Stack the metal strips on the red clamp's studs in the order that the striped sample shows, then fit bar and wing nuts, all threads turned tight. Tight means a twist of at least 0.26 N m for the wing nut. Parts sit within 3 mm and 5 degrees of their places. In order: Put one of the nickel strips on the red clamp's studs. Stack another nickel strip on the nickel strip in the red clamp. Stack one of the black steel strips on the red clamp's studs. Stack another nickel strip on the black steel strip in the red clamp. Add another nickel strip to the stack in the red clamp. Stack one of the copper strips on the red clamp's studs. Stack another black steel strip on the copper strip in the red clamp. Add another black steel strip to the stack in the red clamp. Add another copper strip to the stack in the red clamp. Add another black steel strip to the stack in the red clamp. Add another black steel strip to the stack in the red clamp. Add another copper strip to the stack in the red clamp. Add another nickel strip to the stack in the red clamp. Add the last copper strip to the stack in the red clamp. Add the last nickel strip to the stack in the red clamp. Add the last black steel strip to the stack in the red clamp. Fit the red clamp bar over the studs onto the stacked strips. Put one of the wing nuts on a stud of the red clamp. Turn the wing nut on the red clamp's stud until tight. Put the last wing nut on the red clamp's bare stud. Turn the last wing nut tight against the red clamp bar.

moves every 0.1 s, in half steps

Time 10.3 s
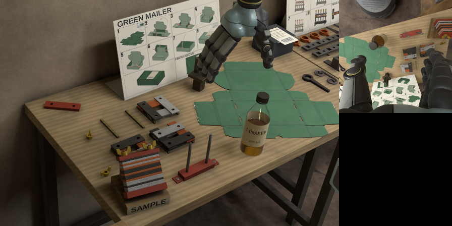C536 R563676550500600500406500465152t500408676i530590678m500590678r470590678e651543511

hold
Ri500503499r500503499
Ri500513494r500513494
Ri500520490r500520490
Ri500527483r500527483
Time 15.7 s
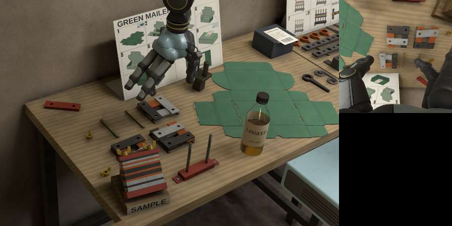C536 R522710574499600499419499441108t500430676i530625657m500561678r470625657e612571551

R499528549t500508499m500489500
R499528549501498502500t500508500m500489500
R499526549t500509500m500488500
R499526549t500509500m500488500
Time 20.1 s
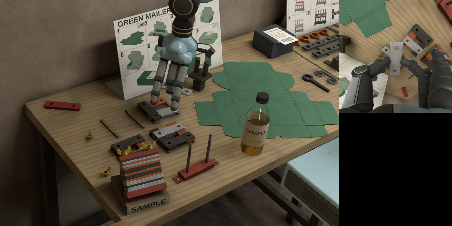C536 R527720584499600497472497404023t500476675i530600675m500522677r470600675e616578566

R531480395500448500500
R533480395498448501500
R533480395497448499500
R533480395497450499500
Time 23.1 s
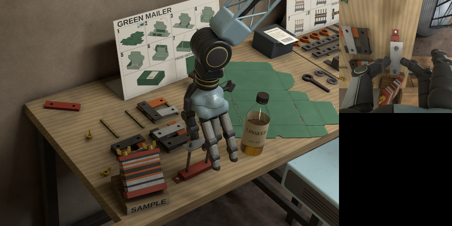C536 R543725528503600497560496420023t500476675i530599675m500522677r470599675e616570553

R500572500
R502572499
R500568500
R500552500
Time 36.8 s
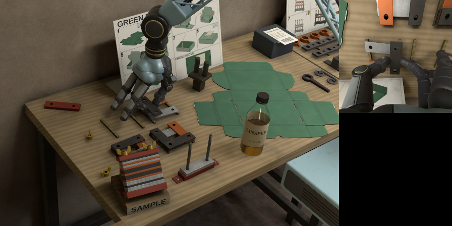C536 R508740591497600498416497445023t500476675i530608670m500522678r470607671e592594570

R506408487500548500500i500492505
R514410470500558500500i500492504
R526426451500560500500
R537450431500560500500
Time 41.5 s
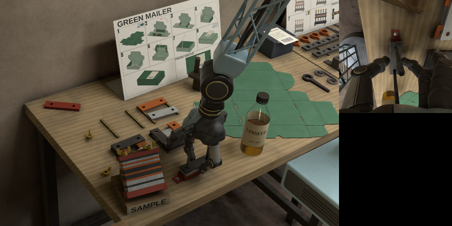C536 R544743529495600505440493580028t500473676i530595676m500524678r470608671e596568517

Rt500495500i500510495m500505500r500506496
Rt500495500i500519489r500507495
Rt500497500i500520488m500503500
R502490499i500518488r500506496
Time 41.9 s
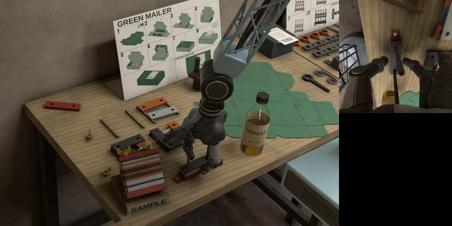C536 R544742529495600505440493580037t500469676i530614665m500529678r470613667e596568517

R502470499i500511492r500505496
R501442502499498503500i500507494r500506495
R501414502497498503500r500509493
R499396503495498504500i500503497
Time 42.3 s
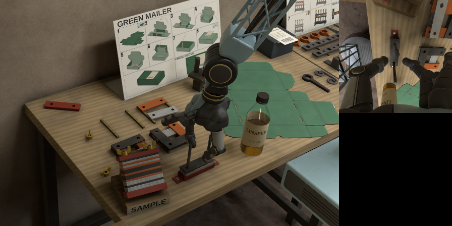C536 R544729529493600503440493580037t500469676i530623658m500529678r470622660e607563516

R492390502494496506500r500505496
R472406505494496506500
R439444513491496505500
R409486519491496505500
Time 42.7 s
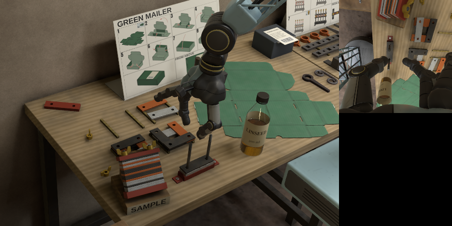C536 R535712531488599498438494578037t500469676i530625657m500529678r470624657e622558515

R396522523491496505500
R397538521493496504500e414540558
R398544523494496506500
R402554521494498506500
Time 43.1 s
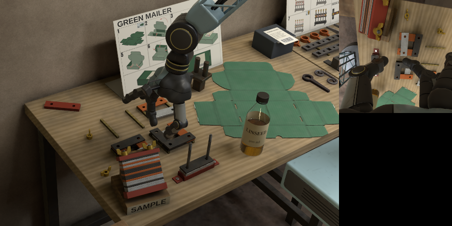C536 R514720535486599493436496576037t500469676i530625657m500529678r470625657e605566526

R417568516494498508500
R439576512496496508500
R465570509496498506500
R487550504497498505500
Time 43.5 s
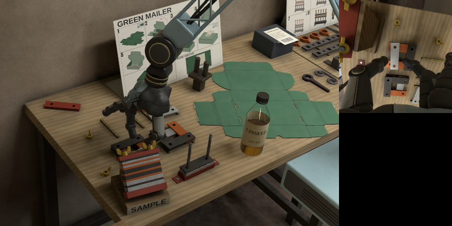C536 R503734538483598489434497575037t500469676i530625657m500529678r470625657e590577536

R498526501
hold
hold
hold
hold
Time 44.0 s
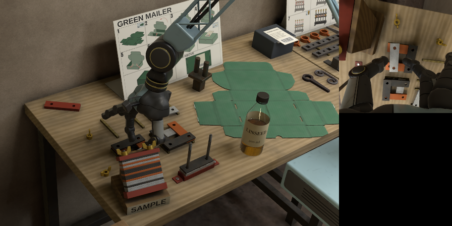C536 R502736537482598489434496575037t500469676i530625657m500529678r470625657e588578537

R504520501
R508538499
R506544498499500498500
R504532499t500501500m500498500
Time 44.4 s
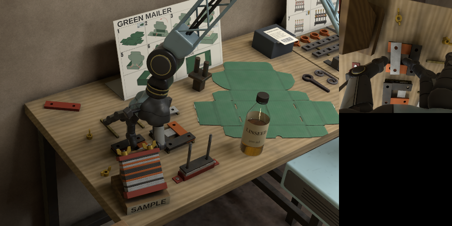C536 R504742537482598489434497575037t500469676i530625657m500529678r470625657e585581539

R500518500t500505500m500495500
R501508502t500508500m500492500
R499502503t500510500m500495500
R501502502t500505500m500495500
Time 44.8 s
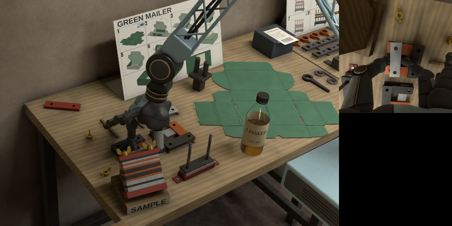C536 R504745538482598489434497575027t500474676i530625657m500524678r470625657e583583540

Rt500504498i500499501m500491497r500499501
R500502500t500514494i500495504m500473489r500496504
Rt500524489i500493506m500460479r500493506
Rt500527487i500492506m500458477r500491507
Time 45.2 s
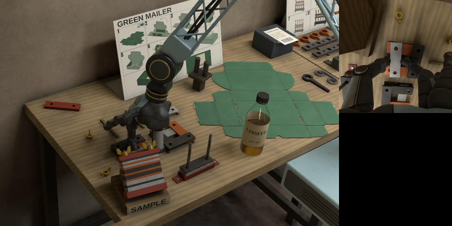C536 R503745538482598489434497575023t500476675i530621660m500522677r470621661e583583540

R500496500t500528488i500492506m500458478r500491507
R500476500t500527488i500492506r500494504
R500450500500502500500i500492505r500497502
R504420499i500492505
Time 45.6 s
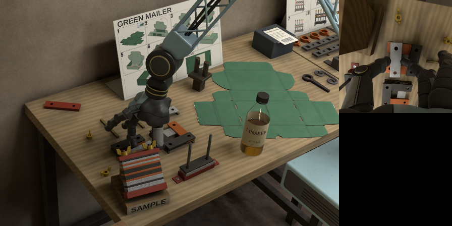C536 R503740538482598489434497575023t500476675i530611667m500522677r470606671e586580538

R510400499500504500500i500492505
R530396495i500492504r500502498
R553406489500504500500i500492504
R579428483500504500500i500493504
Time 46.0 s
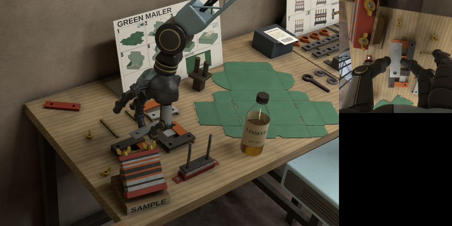C536 R509720536482598490436496577023t500476675i530601673m500522677r470603673e601568531

R594448480498504501500
R605462479497504499500i500495503
R606472478499504498500
R605492479499504498500
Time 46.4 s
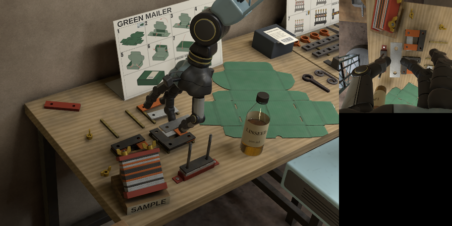C536 R530711532481598490439496579023t500476675i530595676m500522677r470602674e621559522

R594514480499504498500
R561534488
R528542495499502498500
R506530500
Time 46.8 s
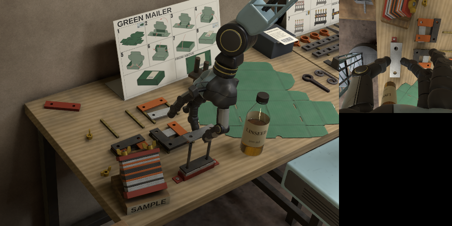C536 R544717529481598490440496580023t500476675i530594677m500522677r470602674e626557520

R502512499
hold
hold
R500502500
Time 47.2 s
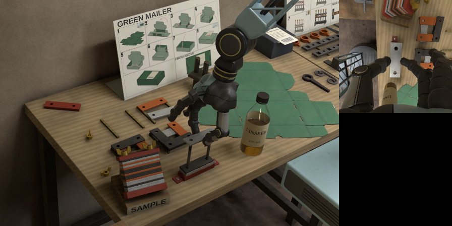C536 R544718529481598490441497580023t500476675i530594677m500522677r470602674e625557520

R502504499
R502508499
R500510500
hold
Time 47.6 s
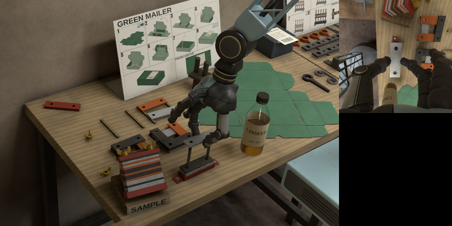C536 R544720529481598490441497580023t500476675i530594677m500522677r470602674e623558521

hold
hold
R500528500
R500560500
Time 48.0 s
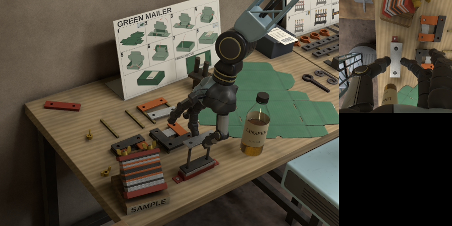C536 R544722529481598490441497580023t500476675i530594677m500522677r470602674e621559523

R498582501
R500582500
R502566499
R500546500t500521492m500467485r500505497
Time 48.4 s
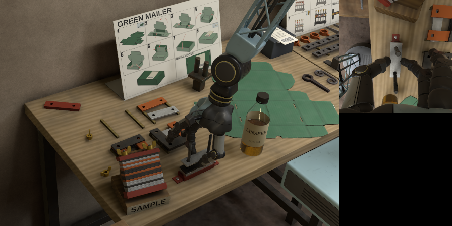C536 R544738529482598490441497580023t500476675i530594677m500522677r470602674e607566532

R502522499t500507498m500488497r500502499
R502508499t500499500m500500501r500501500
Rm500500499r500499500
R500500500t500499500m500500499
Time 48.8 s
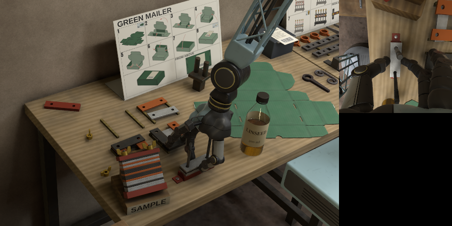C536 R544742529481598490441497580026t500474675i530594677m500524679r470602674e604568534

Rm500500499r500498502
Rt500497500i500506497m500503500r500501500
Rt500496500m500504500
Rr500503499
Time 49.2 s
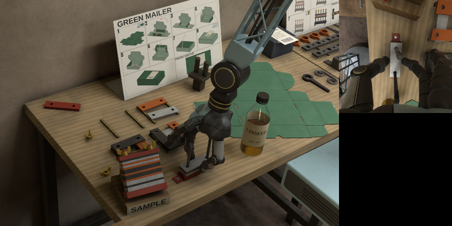C536 R544742529481598490441497580032t500472676i530598675m500527678r470603674e604568534

R500496500500498500500i500512493r500511493
R500478500500492500500i500516490r500513491
R501456502502482499500t500499500i500516490r500517487
R501434502503462497500i500513491r500512491
